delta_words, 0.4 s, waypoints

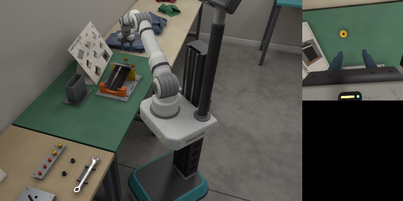R -174 1012 1716, 0 100 -1, 95 0 -30, 53. Base. Camera 1134, 0 66 75, 100 0 0

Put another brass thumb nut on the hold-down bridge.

R left 14 down 48 away 40 ccw 39 B500500500
